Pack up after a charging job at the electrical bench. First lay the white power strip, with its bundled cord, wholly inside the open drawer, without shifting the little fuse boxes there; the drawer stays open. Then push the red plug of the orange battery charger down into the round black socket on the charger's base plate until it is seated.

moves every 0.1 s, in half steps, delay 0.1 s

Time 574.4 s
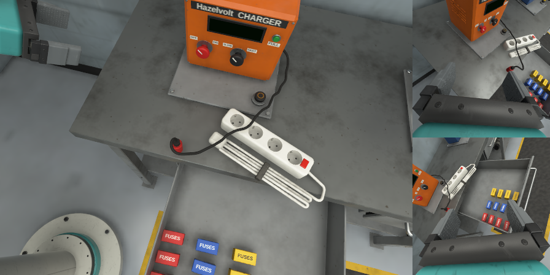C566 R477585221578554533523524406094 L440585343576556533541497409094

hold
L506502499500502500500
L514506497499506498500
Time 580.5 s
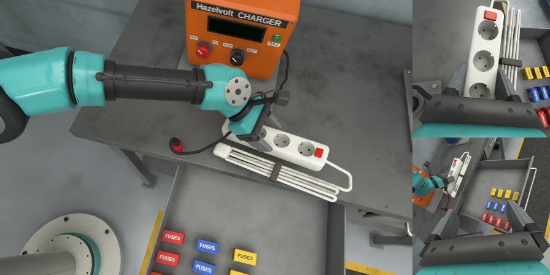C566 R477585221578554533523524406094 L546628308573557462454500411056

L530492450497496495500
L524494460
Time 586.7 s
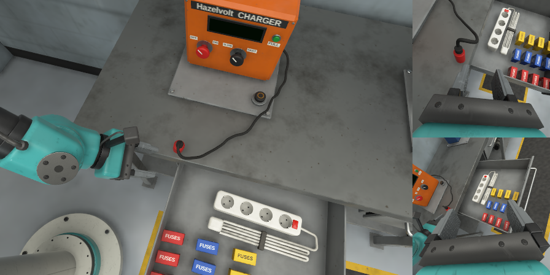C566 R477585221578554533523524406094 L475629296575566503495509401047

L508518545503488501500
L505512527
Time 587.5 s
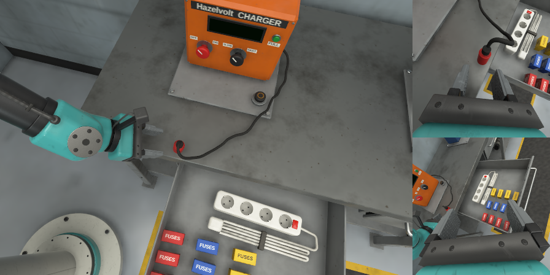C566 R477585221578554533523524406094 L477633307574566512505511401047

L534514500
L546516501
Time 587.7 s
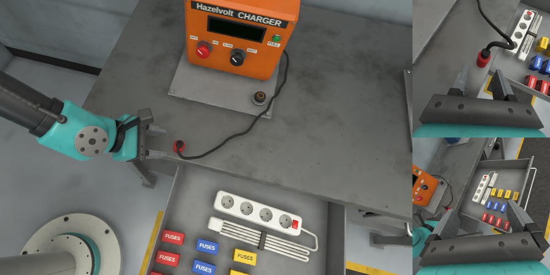C566 R476585221578554533523524406094 L479634307574566512505511401047

L547514503502500499500
L542512503
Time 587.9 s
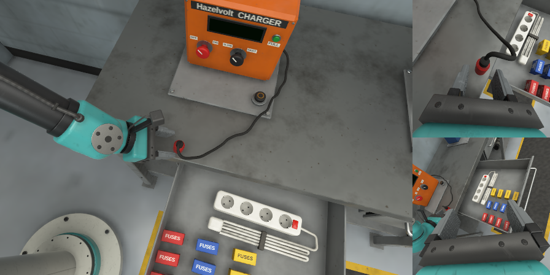C566 R476585221578554533523524406094 L485636307574566512505512401047

L535508502
L523504501
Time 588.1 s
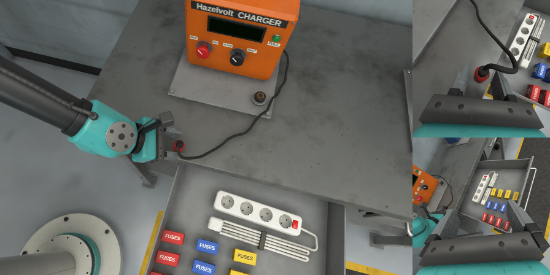C566 R477585221578554533523524406094 L489638308574566512505512401047

L512500501
hold
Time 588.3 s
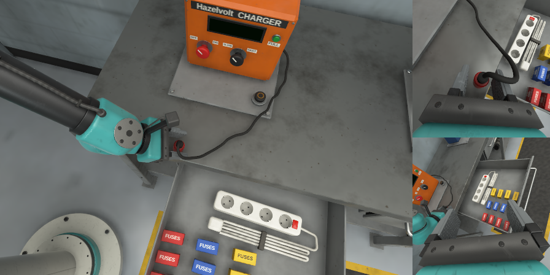C566 R477585221578554533523524406094 L491638308574566512505512401047

hold
L500500500500500500460
L500500500500500500460
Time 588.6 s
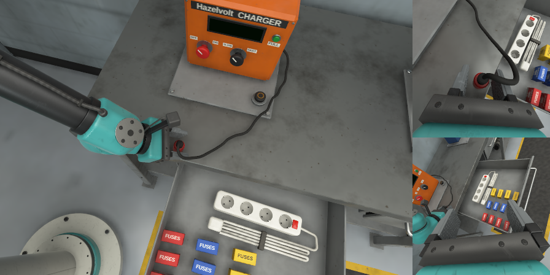C566 R477585221578554533523524406094 L491638308574566512505512401047

L500500500500500500460
L500500500500500500462
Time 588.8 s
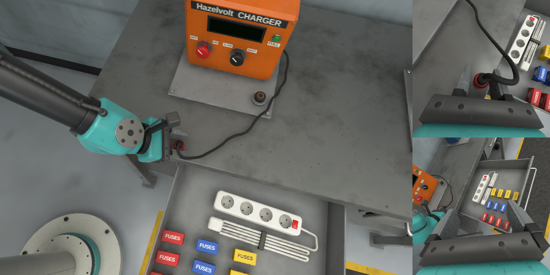C566 R477585221578554533523524406094 L491638308574566512505512401033

hold
hold
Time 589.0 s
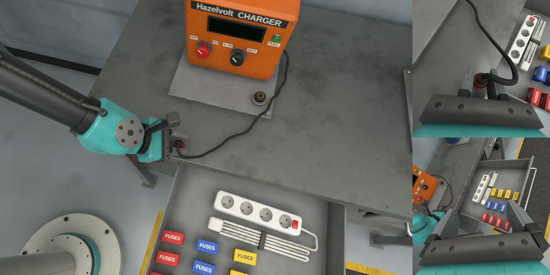C566 R477585221578554533523524406094 L491638308574566512505512401027

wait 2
L503490501
L505478502499498498500
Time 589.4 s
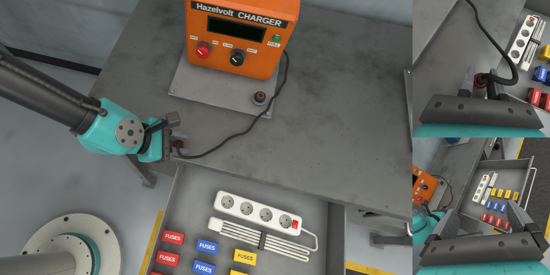C566 R477585221578554533523524406094 L491638308574566512505512401027

L510458506499496498500
L518444513499492498500
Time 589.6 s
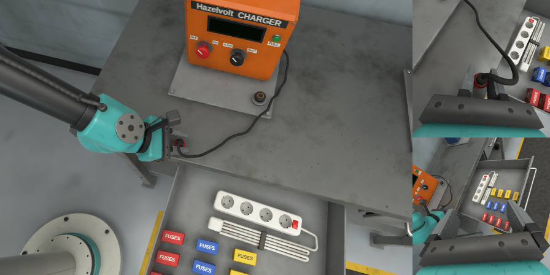C566 R477585221578554533523524406094 L492635308575565512506512401027

L538438530495488496500
L559450543494486494500
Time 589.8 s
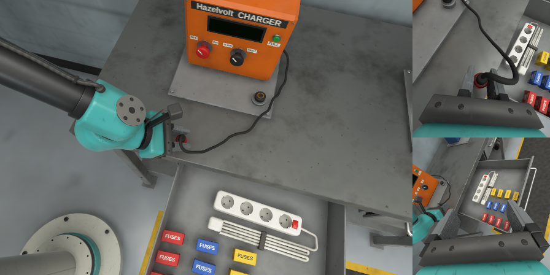C566 R476585221578554533523524406094 L494629310575565515509512401027

L576470557496482493500
L583492563496480493500
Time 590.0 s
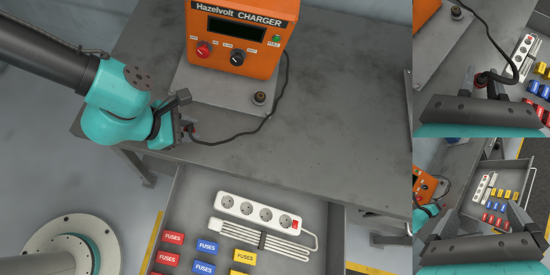C566 R476585221578554533523524406094 L500624314575564518515510402027

L586502565495480491500
L586502565495480491500
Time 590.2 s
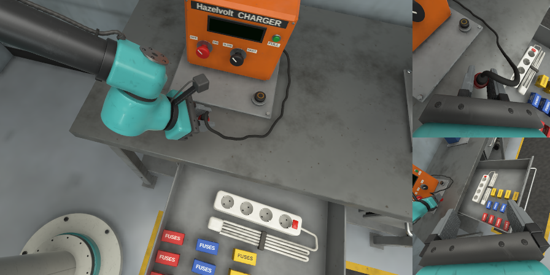C566 R476585221578554533523524406094 L509623320575563522522508403027

L586502565495480491500
L584504564495480491500
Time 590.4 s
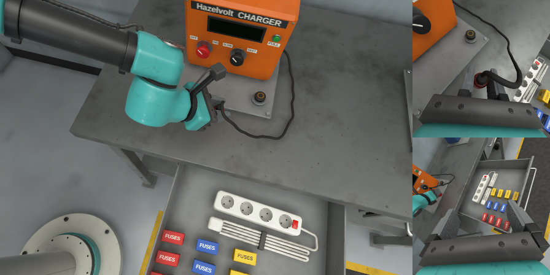C566 R476585221578554533523524406094 L518623327575561527530505405027

L572504555498482492500
L560502545499484494500
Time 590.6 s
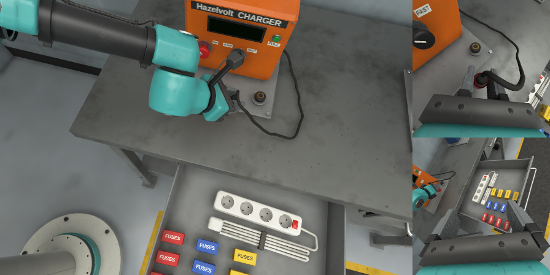C566 R476585221578554533523524406094 L527623334574559531537502407027

L542502532498490496500
L524502519498494496500
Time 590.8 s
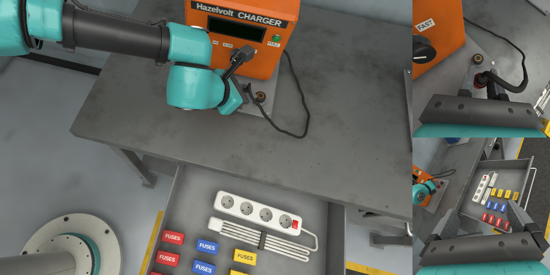C566 R477585221578554533523524406094 L534623339574558535542501409027

L510500511
L504502503
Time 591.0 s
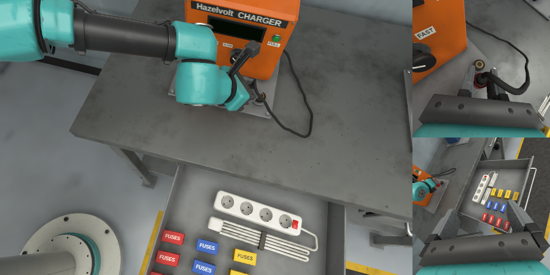C566 R477585221578554533523524406094 L537623341574558536544500410027

hold
hold
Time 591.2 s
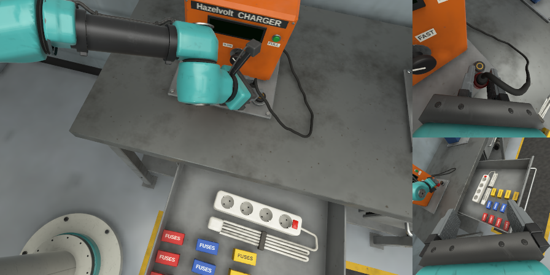C566 R477585221578554533523524406094 L537623342574557536544499410027

L509500504
L518502509
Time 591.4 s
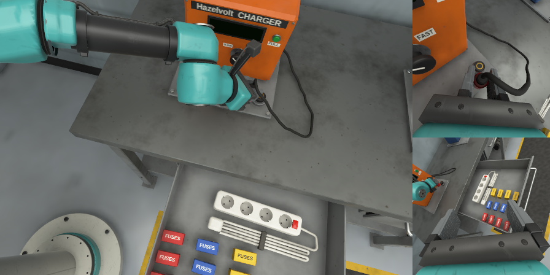C566 R477585221578554533523524406094 L537623342574557536544500410027

L531506515
L543506520
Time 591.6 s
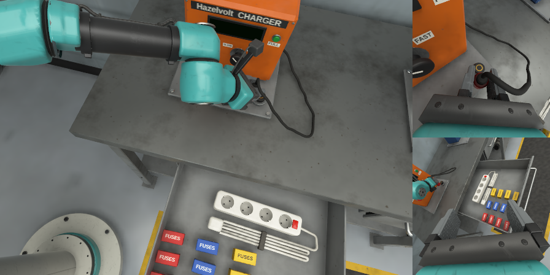C566 R477585221578554533523524406094 L539624343573558536544500410027

L540512520
L531514515
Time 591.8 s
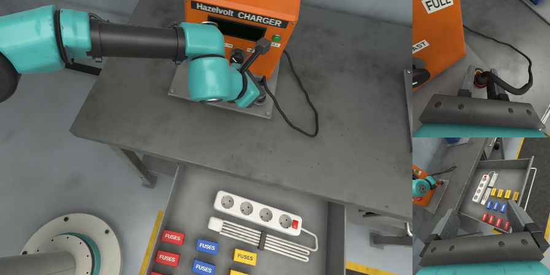C566 R477585221578554533523524406094 L544624345573558536544500410027

L516516509
L506520503
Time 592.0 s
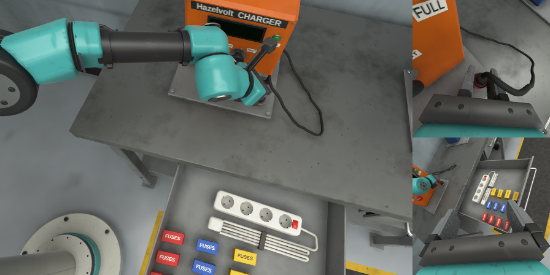C566 R476585221578554533523524406094 L547626346573558536544500410027

L503518501
L499520498
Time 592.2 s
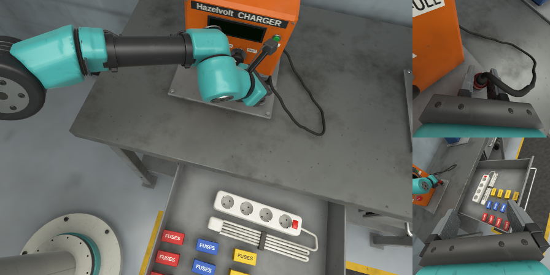C566 R476585221578554533523524406094 L548628347574557536544500410027

L499528498
L502532499
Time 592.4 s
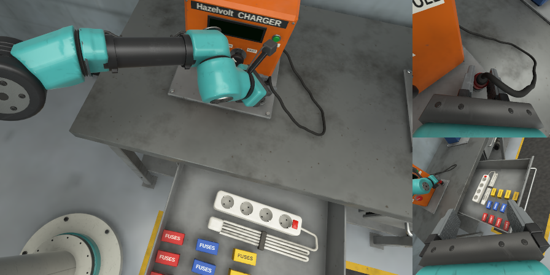C566 R476585221578554533523524406094 L548628347574556537544500410027

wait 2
L502524499
L502518499
L502512499
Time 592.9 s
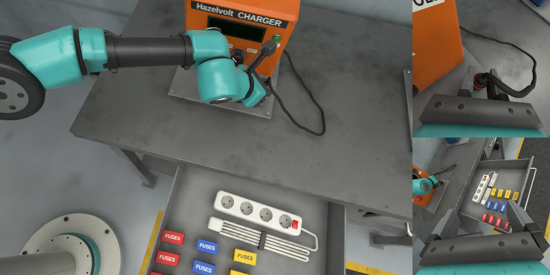C566 R476585221578554533523524406094 L548628347574556537544500410027

L502506499
L502502499
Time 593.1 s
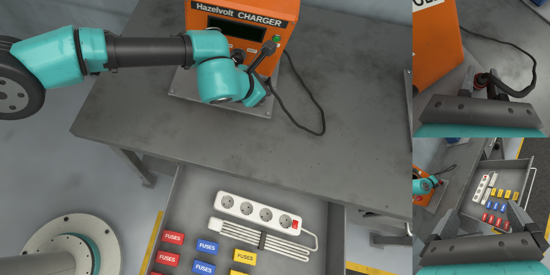C566 R476585221578554533523524406094 L548628347574556537544500410027

L502500499
L502498499
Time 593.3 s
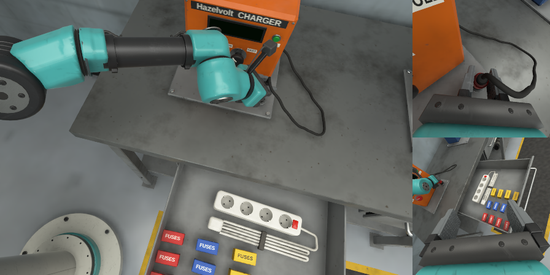C566 R477585221578554533523524406094 L548628347574557536544500410027

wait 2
L502498499500498500510
hold
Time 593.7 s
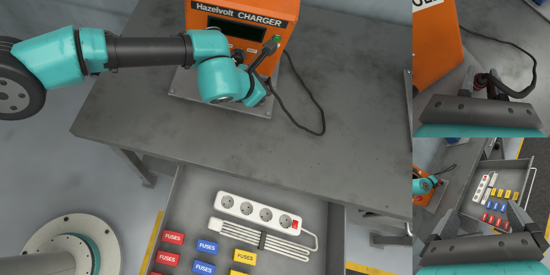C566 R477585221578554533523524406094 L548628347574557536544500410027

L499500498
hold
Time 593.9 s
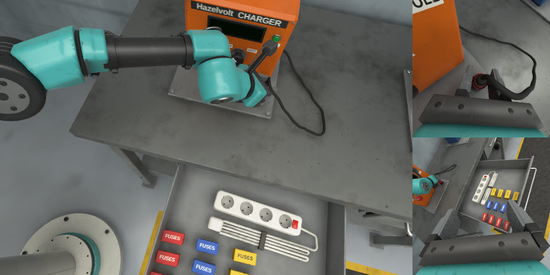C566 R477585221578554533523524406094 L548628347574557537545500411036

L499498498498500501511
L499500498
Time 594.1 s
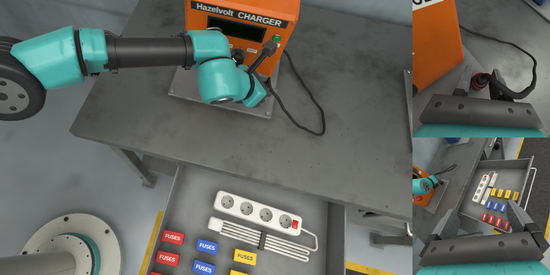C566 R477585221578554533523524406094 L548628347574557537545500411037

L492500498
L486498494
